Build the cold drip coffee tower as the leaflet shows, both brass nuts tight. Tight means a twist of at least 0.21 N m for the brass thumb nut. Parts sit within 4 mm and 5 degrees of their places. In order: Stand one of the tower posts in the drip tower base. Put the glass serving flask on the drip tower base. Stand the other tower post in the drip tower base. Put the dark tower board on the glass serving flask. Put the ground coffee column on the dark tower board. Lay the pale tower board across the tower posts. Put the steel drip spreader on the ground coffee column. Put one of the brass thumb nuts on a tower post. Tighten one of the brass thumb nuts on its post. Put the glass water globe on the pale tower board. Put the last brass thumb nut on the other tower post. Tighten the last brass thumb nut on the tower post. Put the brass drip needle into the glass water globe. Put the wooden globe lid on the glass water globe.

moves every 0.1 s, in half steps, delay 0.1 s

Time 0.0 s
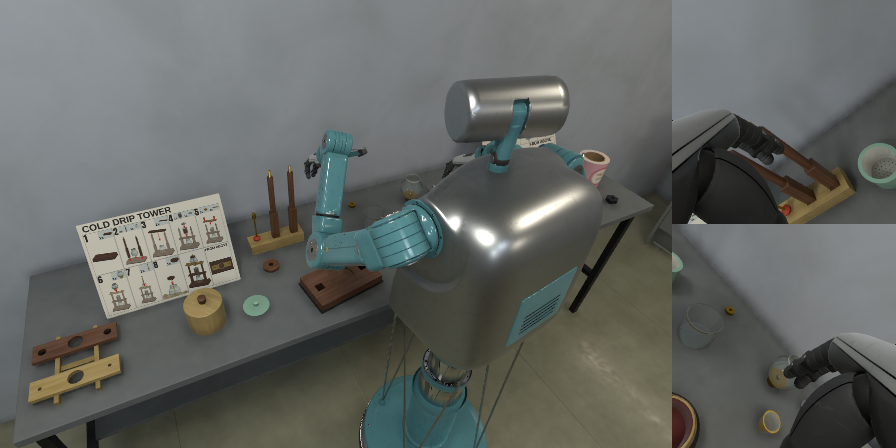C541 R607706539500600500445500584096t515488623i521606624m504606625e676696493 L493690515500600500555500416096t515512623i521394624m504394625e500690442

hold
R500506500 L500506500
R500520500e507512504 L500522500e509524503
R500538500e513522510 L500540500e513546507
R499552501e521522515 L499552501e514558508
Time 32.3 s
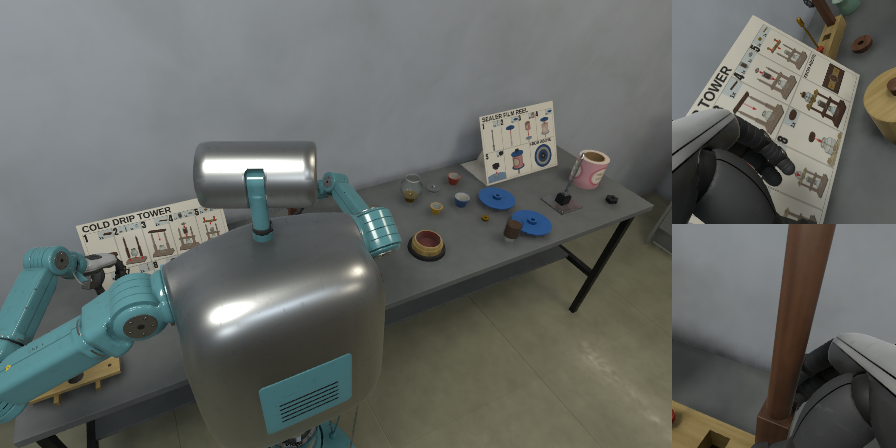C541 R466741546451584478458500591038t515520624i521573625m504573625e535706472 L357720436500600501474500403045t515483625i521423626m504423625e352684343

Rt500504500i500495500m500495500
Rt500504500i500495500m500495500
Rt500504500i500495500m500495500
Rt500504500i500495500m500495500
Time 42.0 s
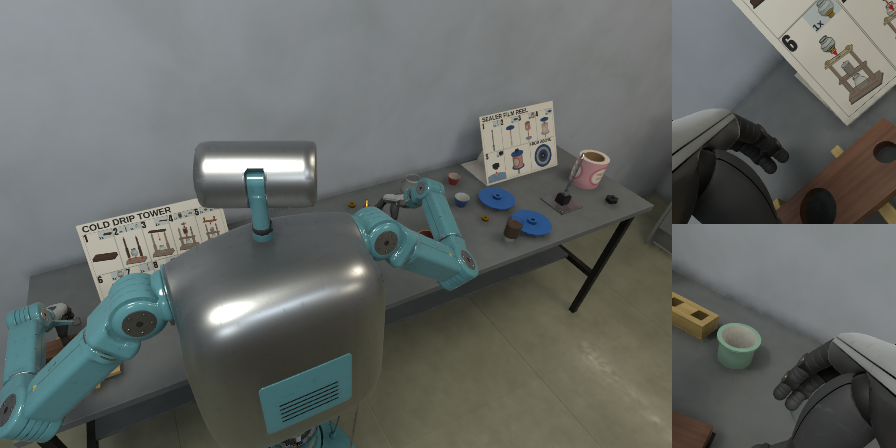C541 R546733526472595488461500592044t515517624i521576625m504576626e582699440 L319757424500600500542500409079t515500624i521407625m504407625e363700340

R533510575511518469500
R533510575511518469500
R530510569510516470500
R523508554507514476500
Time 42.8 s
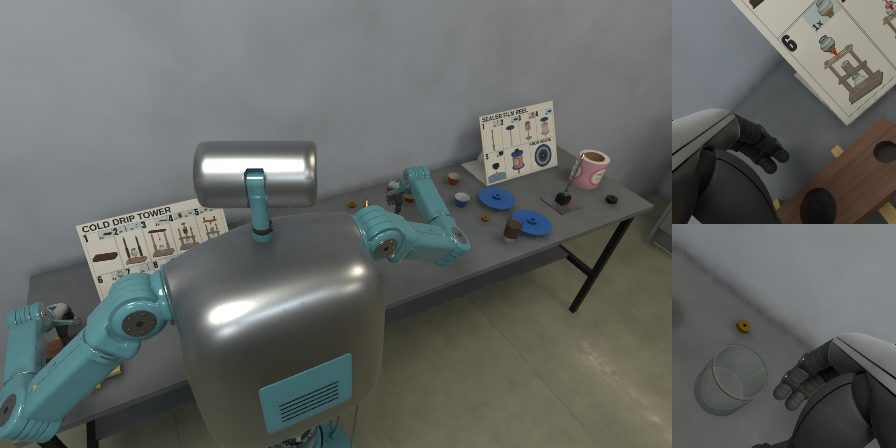C541 R557736546500600499477500597044t515517624i521576625m504576626e579694453 L319757424500600500542500409079t515500624i521407625m504407625e363700340

hold
hold
L501518501
L501534501
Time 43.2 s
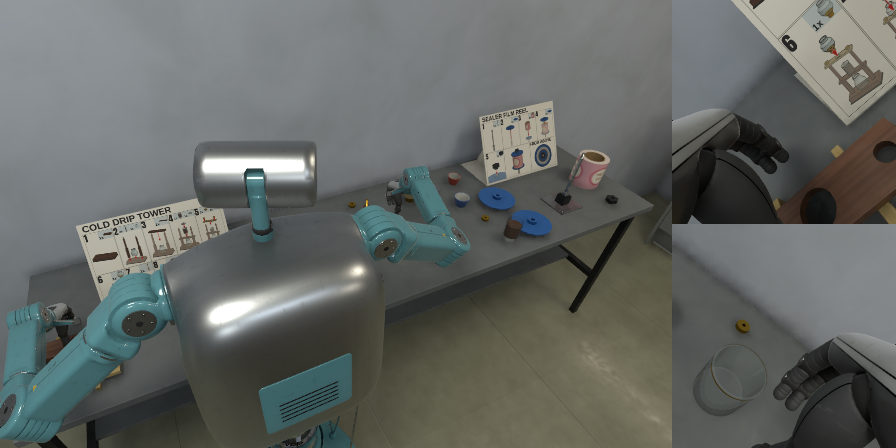C541 R557736546500600500477500597044t515517624i521576625m504576626e579694453 L319758424500600500542500409079t515500624i521407625m504407625e363700340

L501542501
L500540500
L500534500
L500526500499498501500
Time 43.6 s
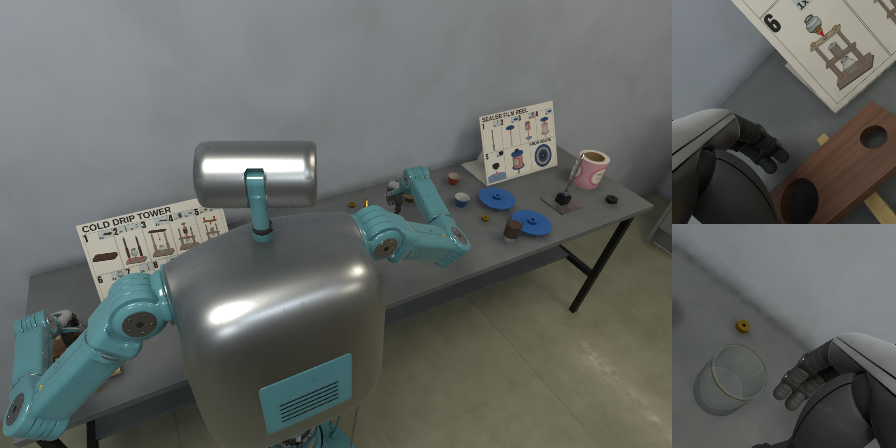C541 R557736546500600500477500597044t515517624i521576625m504576626e579694453 L319765424500600500542500409079t515500624i521407625m504407625e365703342

L500516500
L500506500500500500500
hold
hold
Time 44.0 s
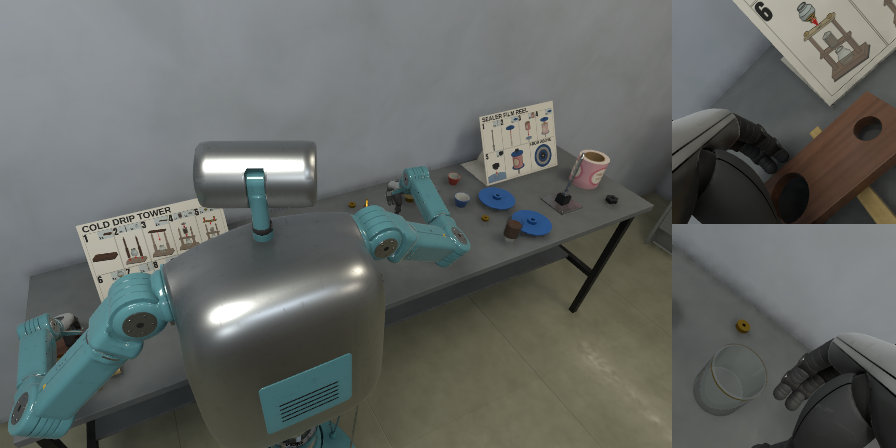C541 R557736546500600500477500597044t515517624i521576625m504576626e579694453 L319768424500600500542500409079t515500624i521407625m504407625e366704343

hold
Lt500494500i500505500m500505500
hold
Lt500495500i500505500m500505500
Lt500495500i500505500m500505500
Lt500495500i500505500m500505500
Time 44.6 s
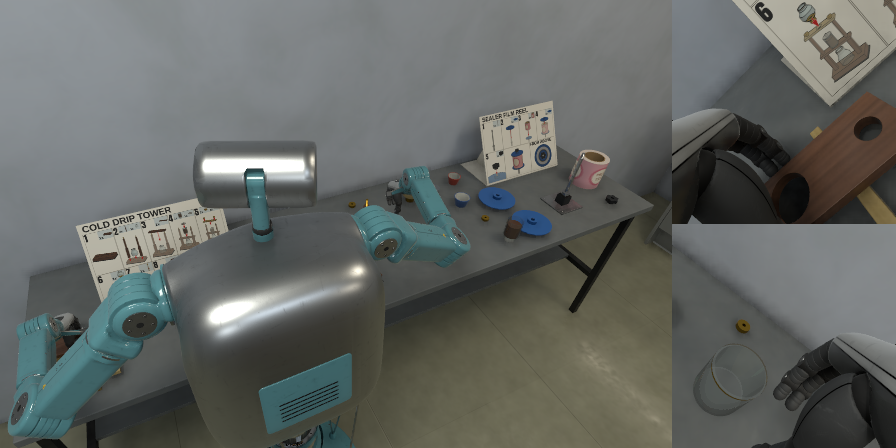C541 R557736546500600500477500597044t515517624i521576625m504576626e579694453 L319768424500600500542500409067t515494624i521412625m504412625e366704343

Lt500495500i500505500m500505500
Lt500495500i500505500m500505500
Lt500495500i500505500m500505500
Lt500501500i500501500m501500500
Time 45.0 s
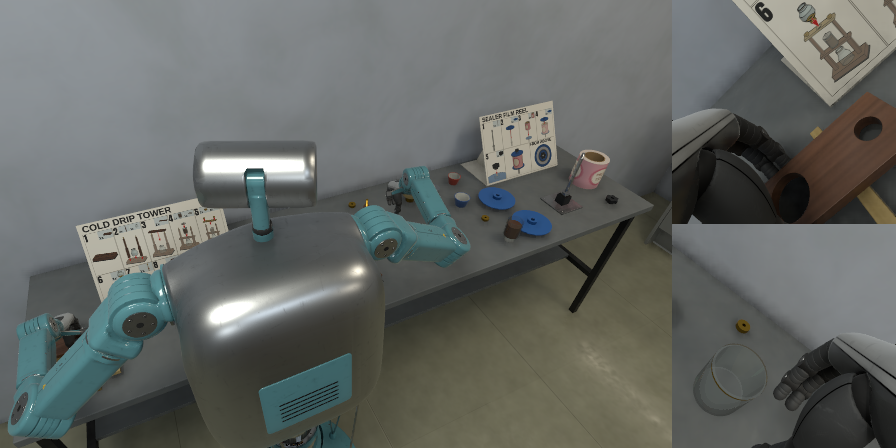C541 R557736546500600500477500597044t515517624i521576625m504576626e579694453 L319768424500600500542500409057t515489624i521418625m504418625e366704343

Lt500495500i500503500m500501500
Lt500488499i500507499m500503499
Lt501483498i500510499m500505499
L500486500
L501460501t501483498i499511499m500507499
L510436507500496500500
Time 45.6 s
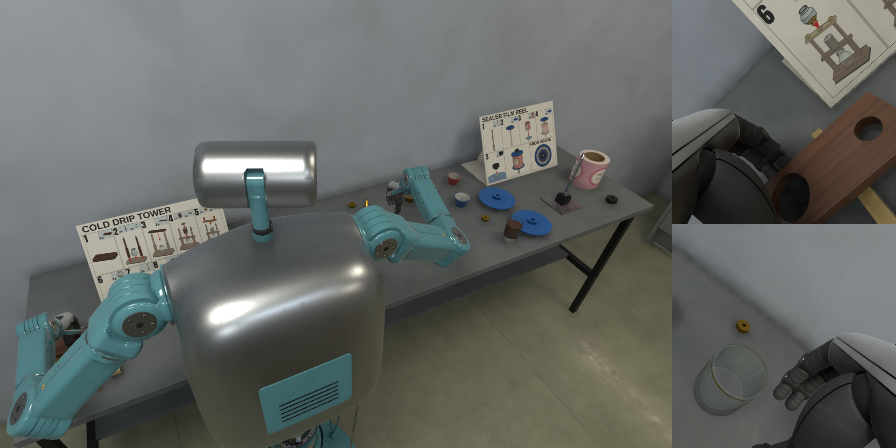C541 R557736546500600500477500597044t515517624i521576625m504576626e579694453 L319766424500600500542500409054t515487624i522419625m504419625e366704343

R500500500 L524422515500494500500
L537414522500490500500
L547412529500488500500
L553410532500486500500
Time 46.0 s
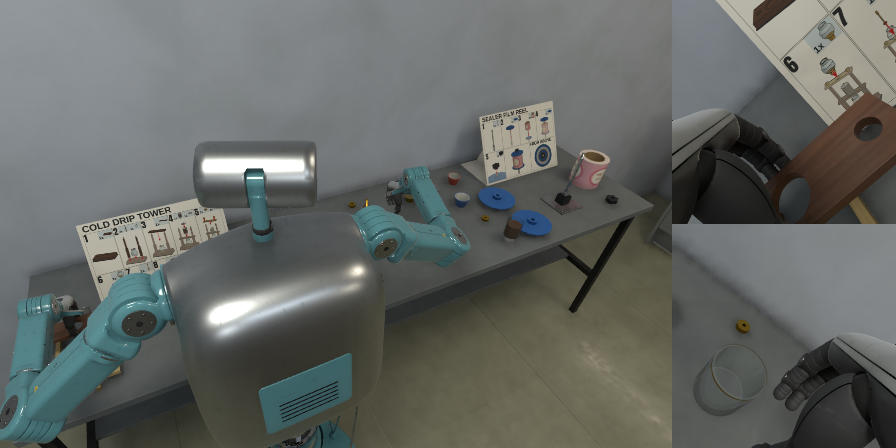C541 R557736546500600500477500597044t515517624i521576625m504576626e579694453 L325750428500600500547500412053t515487624i521420625m504419625e364700340

L554408534500486500500
L554410534499486499500
L553412532499486499500e483502543
L545424528500488500500
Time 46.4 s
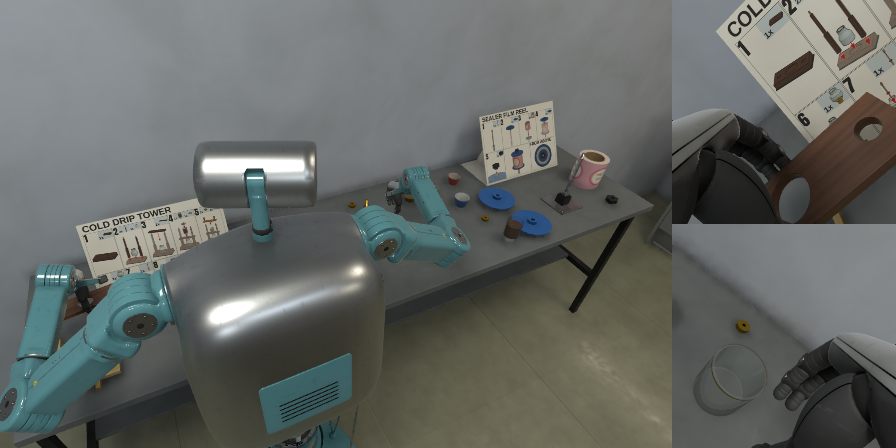C541 R557736546500600500477500597044t515517624i521576625m504576626e579694453 L337729435500600500557500418053t515487624i521420625m504419625e361700346

L534444522500492500500
L520466514
L509484506501498499500
hold
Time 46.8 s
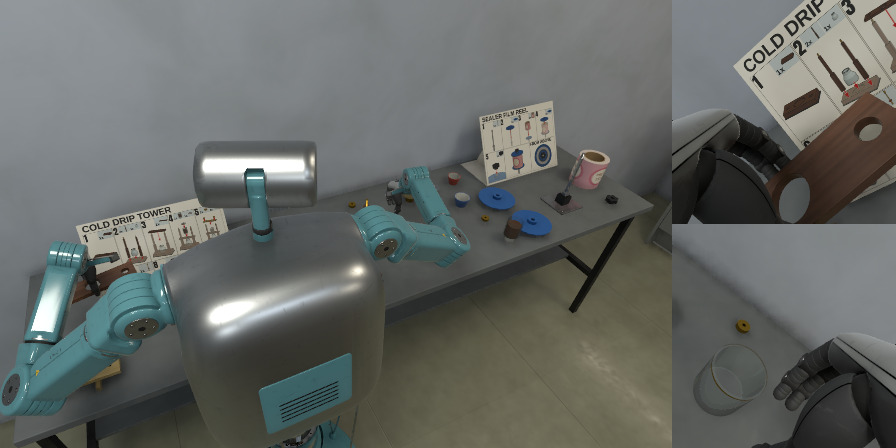C541 R557736546500600500477500597044t515517624i521576625m504576626e579694453 L342720439500600500561500421053t515487624i521420625m504419625e359700352

hold
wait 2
B500499500
B499494497
B496485493
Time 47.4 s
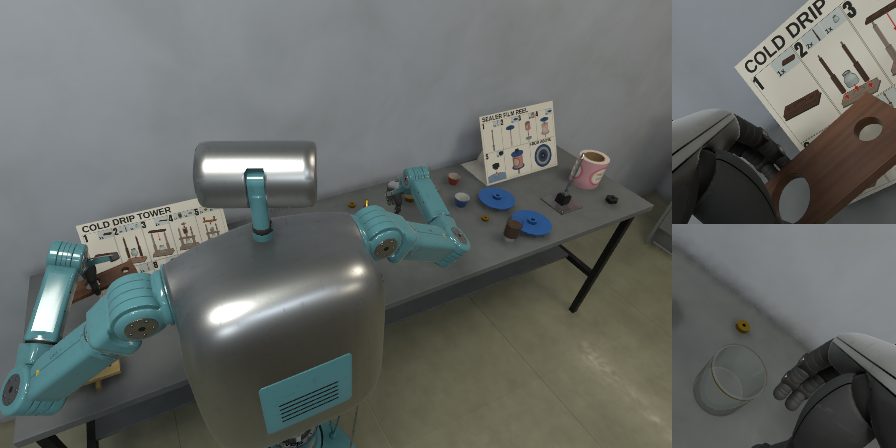C541 R557736546500600500477500597044t515517624i521576625m504576626e580694453 L342721439500600500561500421053t515487624i521420625m504419625e360700352

B493474488
B490464483
B487455479
B485448476
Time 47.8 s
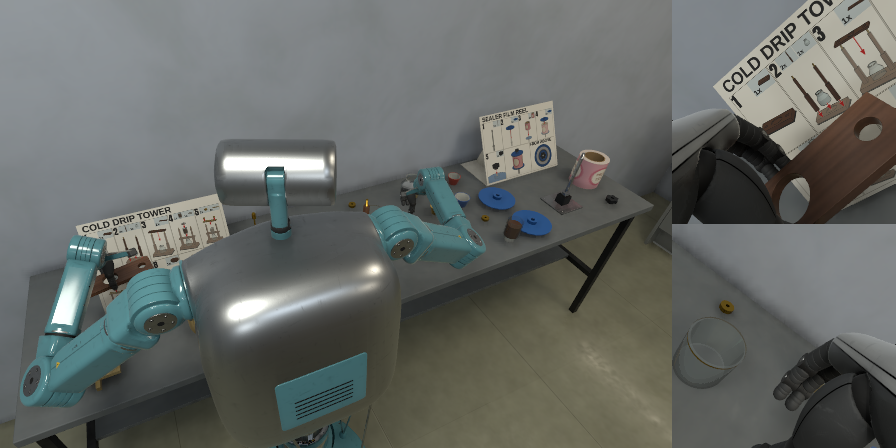C541 R577736545500600500481500598044t515517624i521576625m504576626e598694450 L358721447500600500557500418053t515487624i521420625m504419625e374700360

B483443473
B482439471
B481437470
B481437470
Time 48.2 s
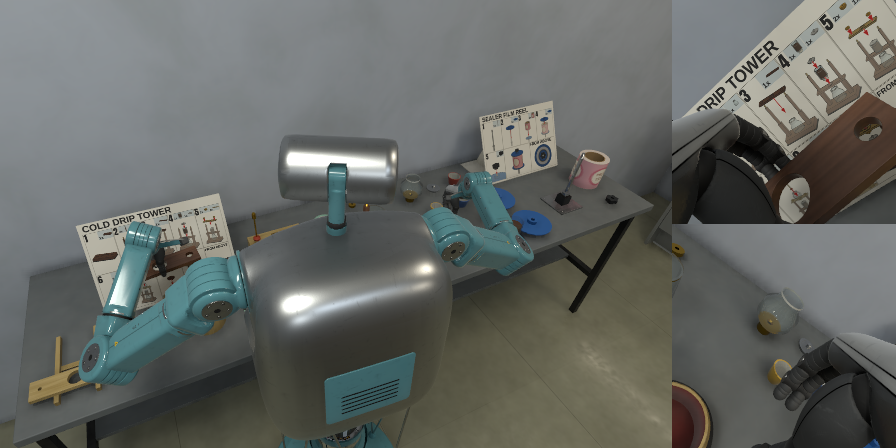C541 R611736541500600500488500599044t515517624i521576625m504576626e622694445 L386721458500600500551500414053t515487624i521420625m504419625e392700370

B482439470
B484443472
B485448475
B487455479
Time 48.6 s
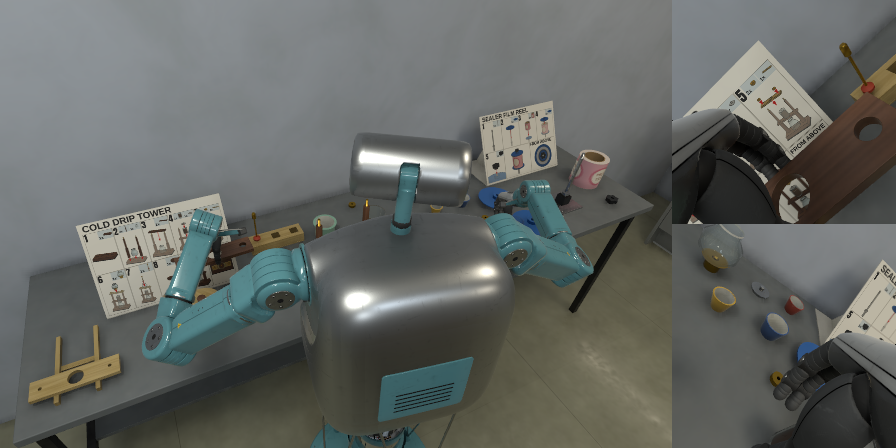C541 R658736530500600500498500600044t515517624i521576625m504576626e662694434 L425720471500600500542500409053t515487624i521420625m504419625e425700383

B489463483
B492473487
B496483491
hold
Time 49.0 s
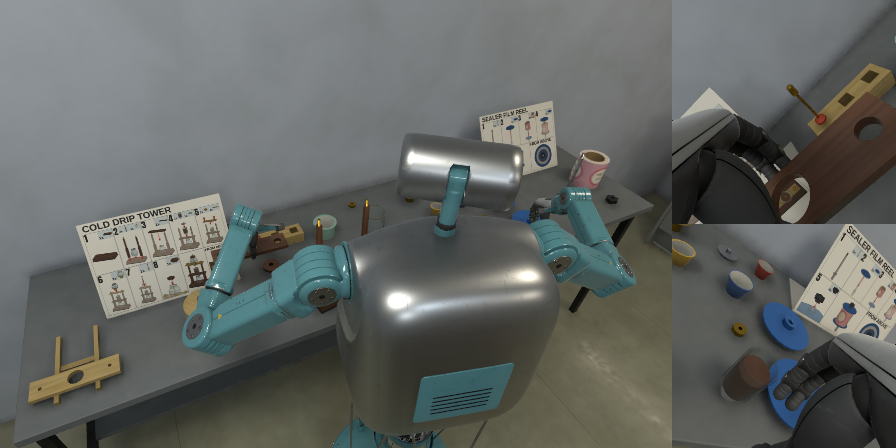C541 R679737524500600500502500600044t515517624i521576625m504576626e676694429 L444720475500600500538500408053t515487624i521420625m504419625e437700387

hold
hold
hold
hold
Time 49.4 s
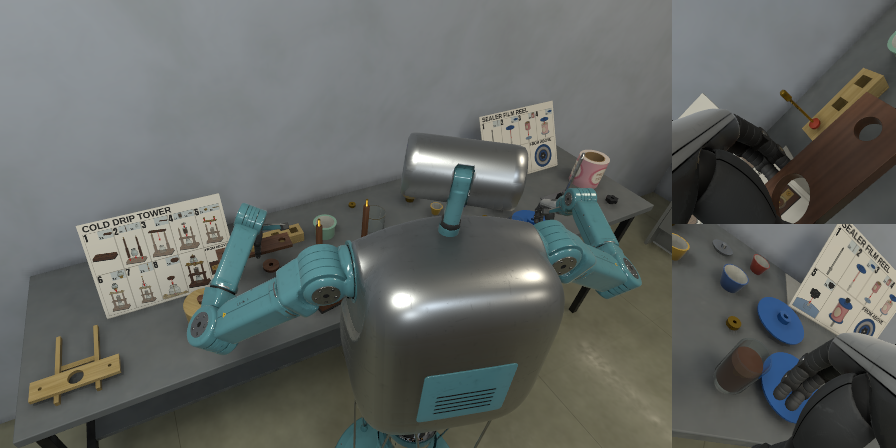C541 R680736523500600500503500600044t515517624i521576625m504576626e677694428 L445721476500600500538500407053t515487624i521420625m504419625e438700388

hold
hold
L520480514500498500500
L544460529500496500500
